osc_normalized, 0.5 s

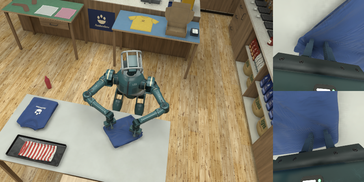R 488 -94 822, 0 0 -100, 67 -75 0, 30. L 514 156 822, 1 -1 -100, -21 -98 0, 29. Base. Camera 1532 227 2618, -66 -7 -75, -18 98 7

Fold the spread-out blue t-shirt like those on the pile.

[0.103, -0.035, 0.000, -0.002, 0.003, 0.221, 0.44, -0.112, -0.033, -0.001, 0.001, 0.003, 0.209, 0.46, 0.000, 0.000, 0.000]
